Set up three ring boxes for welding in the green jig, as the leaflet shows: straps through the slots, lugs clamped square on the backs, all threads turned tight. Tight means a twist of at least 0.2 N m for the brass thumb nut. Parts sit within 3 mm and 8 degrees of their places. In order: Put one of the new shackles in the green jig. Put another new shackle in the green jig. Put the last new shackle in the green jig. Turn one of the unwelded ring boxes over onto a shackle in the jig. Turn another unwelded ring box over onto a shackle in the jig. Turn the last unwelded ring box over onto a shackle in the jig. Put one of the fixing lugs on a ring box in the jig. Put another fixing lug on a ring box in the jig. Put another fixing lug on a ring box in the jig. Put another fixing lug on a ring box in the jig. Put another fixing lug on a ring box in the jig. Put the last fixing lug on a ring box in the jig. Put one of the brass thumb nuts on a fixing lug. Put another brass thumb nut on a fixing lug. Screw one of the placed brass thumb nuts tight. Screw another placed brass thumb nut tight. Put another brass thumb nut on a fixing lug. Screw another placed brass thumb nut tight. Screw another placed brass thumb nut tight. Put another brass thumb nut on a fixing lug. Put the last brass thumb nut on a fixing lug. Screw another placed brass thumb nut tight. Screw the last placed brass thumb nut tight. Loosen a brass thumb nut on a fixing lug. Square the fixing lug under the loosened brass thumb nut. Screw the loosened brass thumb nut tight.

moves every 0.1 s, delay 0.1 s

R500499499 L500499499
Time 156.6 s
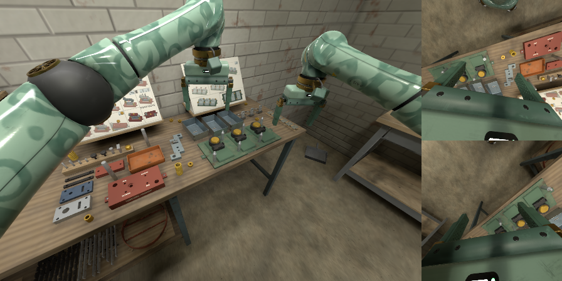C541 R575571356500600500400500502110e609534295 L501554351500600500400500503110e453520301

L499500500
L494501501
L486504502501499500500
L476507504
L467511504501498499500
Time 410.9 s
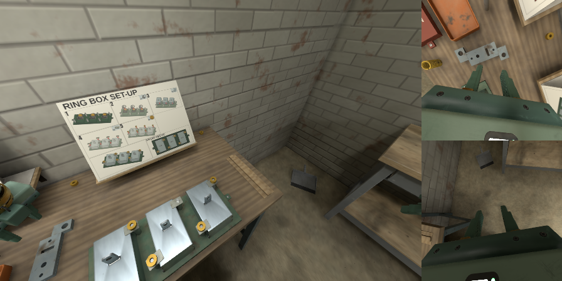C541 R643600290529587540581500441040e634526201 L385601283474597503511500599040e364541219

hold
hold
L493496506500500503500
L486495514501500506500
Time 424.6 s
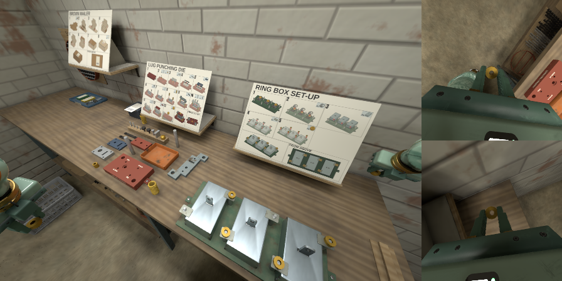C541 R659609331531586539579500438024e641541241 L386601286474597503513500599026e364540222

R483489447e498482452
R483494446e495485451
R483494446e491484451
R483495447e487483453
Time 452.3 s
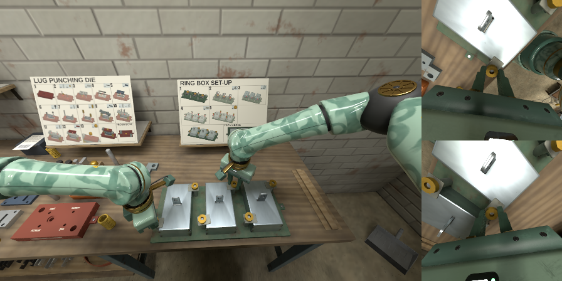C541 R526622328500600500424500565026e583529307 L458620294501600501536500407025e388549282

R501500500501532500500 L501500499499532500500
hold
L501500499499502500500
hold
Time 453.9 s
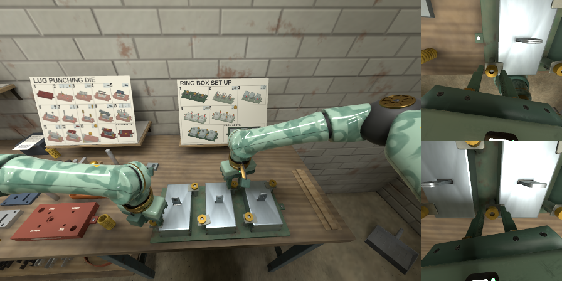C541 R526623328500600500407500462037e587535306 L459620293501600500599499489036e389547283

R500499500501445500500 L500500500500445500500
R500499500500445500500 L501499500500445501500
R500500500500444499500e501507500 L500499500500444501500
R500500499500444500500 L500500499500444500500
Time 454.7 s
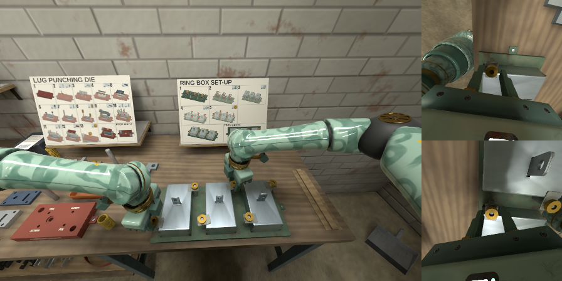C541 R526622327500600500547500412037e590544305 L459620293501600500500500600036e390543284

R500499500500445500500 L500500499500446500500
R500500499501445500500 L500499500500445500500
R500500499501444500500 L500499500500444500500
R500500500500445500500 L500500500500445500500
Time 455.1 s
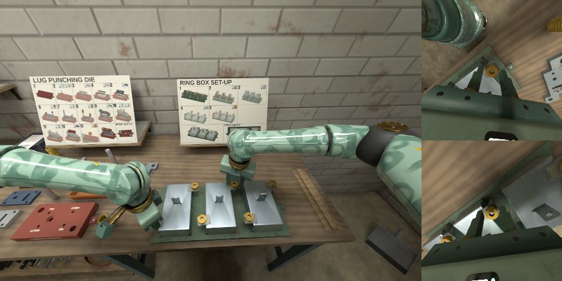C541 R526622327500600500597500475037e591548304 L459620293501600500426500568036e390541284

R500500500500445500500e502506498 L500500500500445500500
R500499500501445500500 L500499499500445500500
R500499499501444500500 L500499499500444500500
R500500499500445500500 L500500499500445500500
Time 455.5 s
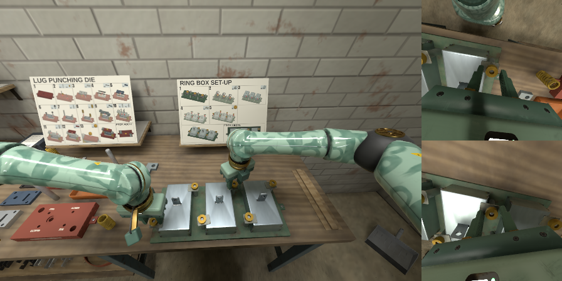C541 R526622328500600500583500556037e592552303 L458620293501600500400501491036e391539285

R500500500500448500464 L500500500500448500464
R500500500500467500500 L500499500500467500500
R500500500500491500500 L500499500500491500500
R500500500500521500500 L500499500500521500500
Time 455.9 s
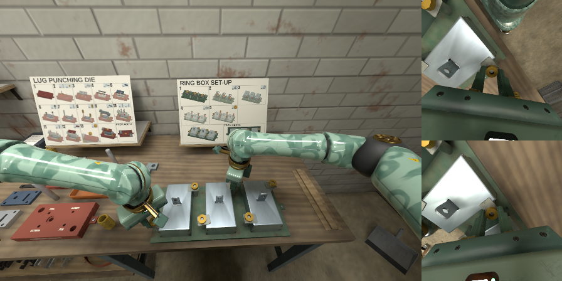C541 R526622328500600500537500593026e592555303 L459620293501600500423500436026e392538286

R500500500500544500500 L500499500500544500500
R500500500500554500500 L500499500500553500500
R500500500500555500500 L500499500500555500500
R500500500500556500500 L500500500500556500500
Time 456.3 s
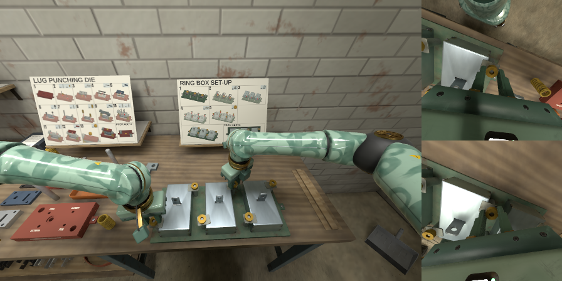C541 R526622328500600500585500553026e592553303 L458620293501600500400501493026e391539285

R500500500500556500500 L500500500500556500500
R500500500500556500500e497487503 L500500500500556500500
R500500500500555500500 L500500499500556500500
R500500500500555500500 L500500499499555500500
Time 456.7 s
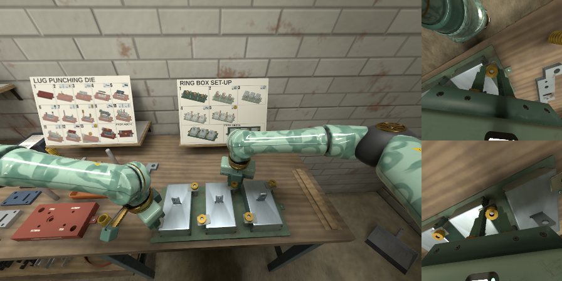C541 R526623328500600500596500472026e591549304 L458621293501600500429500570026e390541285

R500500500500556500500 L500500499499556500500
R500500500500556501500 L500500499500556500500
R500500500500555501500 L500500499500555500500
R500500500500556500500 L500500499499556500500
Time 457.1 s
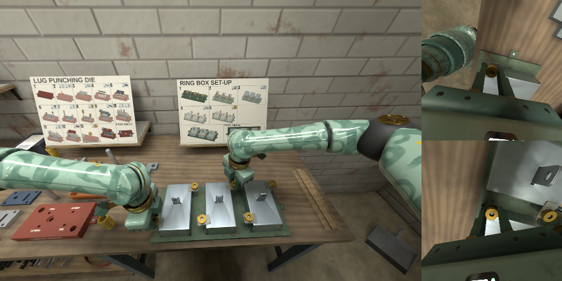C541 R526623328500600500544500410026e590545305 L458621293501600500504500600026e390543284

R500500500500556500500 L500500499499556500500
R500500500500555500500 L500500499499555500500
R500500500500555500500 L500500499499555500500
R500500500500556500500 L500500499499556500500
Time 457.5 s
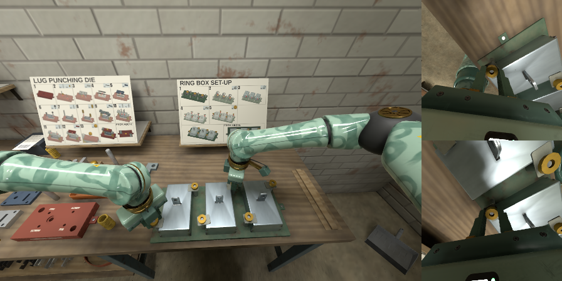C541 R526623328500600500462500407026e589541306 L458621293501600500577499564026e389545283

R500500500500556501500e494487502 L500500499500556500500
R500500500500556501500 L500500499500556500500e501501500
R500500500500556500500 L500500499500556500500
R500500500500555500500 L501500499500555500500
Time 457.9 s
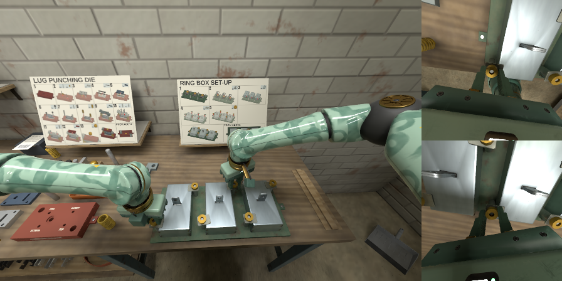C541 R526623328500600500406500466026e587535306 L458621294501600500599499485026e389547283

R500500500500555500500 L500500499500555500500
R501500500500556500500 L501500499500556500500
R501500500500555500500 L501500499500556500500
R501500500500555500500 L501500499500556500500
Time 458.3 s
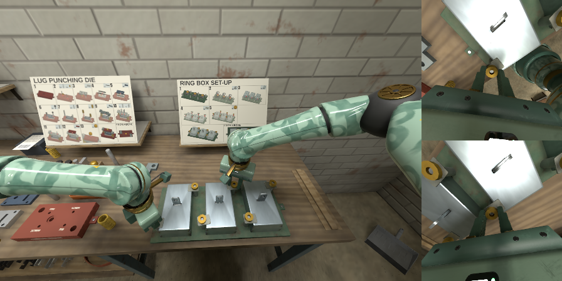C541 R526623328500600500412500547026e584531307 L459621294501600500556500417026e389548282

R501500500500552500500 L501500499500552500500
R501500500500533500500 L500500499500532500500
hold
L501500499500502500500
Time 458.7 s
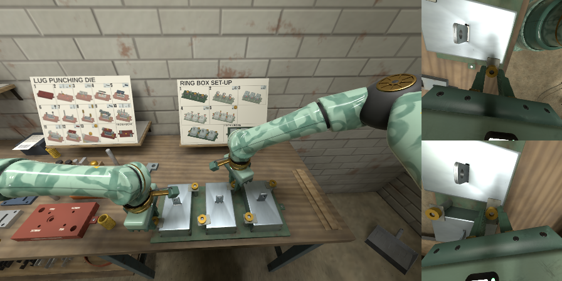C541 R526623328500600500454500589026e581526307 L459621294501600500499500400026e388550282

hold
hold
R501500500500501500510 L501500499500500500510
R501500500500498500500 L501500499500497500500
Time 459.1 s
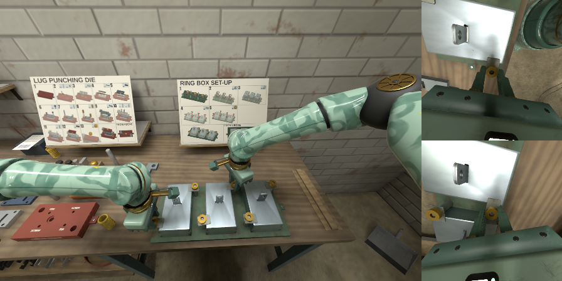C541 R526623328500600500454500589027e581526307 L459621294501600500498500400026e388550282

R500500500500478500500 L500500499500480500500
R500500499500457500500 L500499500500461500500
R500500499500448500500 L500499500500451500500
R500499500500447500500 L500500500500450501500
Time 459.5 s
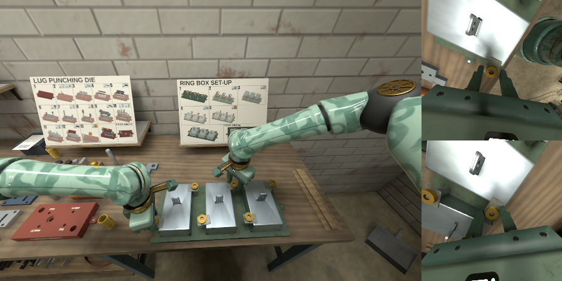C541 R526623328500600500422500563036e583529307 L459621293501600500536500407036e388550282

R500499500500447500500 L500500500500451501500
R500500499500446500500 L500499500500450500500
R500500499500446500500 L500499499500450500500
R500500500500447500500 L500500499500451500500
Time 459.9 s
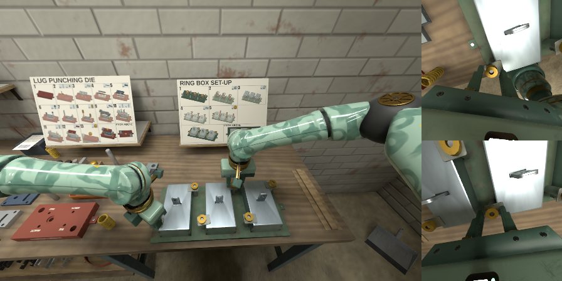C541 R526623328500600500401500488036e586534306 L458621293501600500590499456036e389548282

R500500500500447500500e504508499 L500500500500450500500
R500500500500447500500 L500499500500450501500
R500500499500446500500 L500499500500450501500
R500500499501446500500 L500500500500450500500
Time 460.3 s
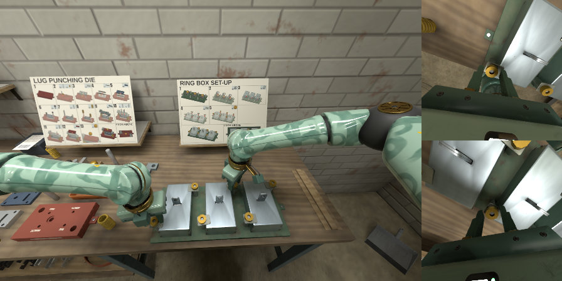C541 R526623328500600500440500420036e588538306 L459621293501600500596499529036e389546283

R500499499501447500500 L500500500500450500500
R499499500500447500500 L500499499500450501500
R500500500500447500500 L500499499500450501500
R501500500500446500500 L500500500500450500500
